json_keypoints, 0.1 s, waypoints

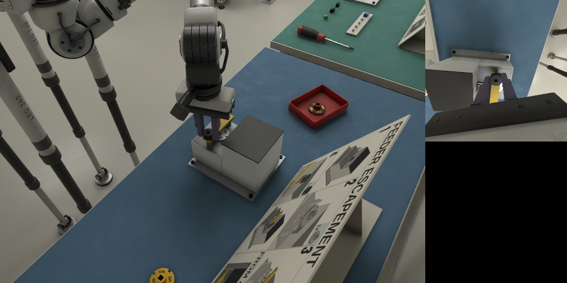R 660 -98 112, -1 0 -100, -100 -9 1, 23. Camera 895 -547 660, -30 59 -75, 92 39 -5
{"arm": {"points": [660.5, -97.7, 232.5, 681.2, -96.1, 112.3, 638.0, -99.8, 112.6]}}

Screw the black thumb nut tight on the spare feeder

{"arm": {"points": [659.9, -98.4, 232.7, 673.8, -104.5, 112.6, 644.2, -91.7, 112.8]}}
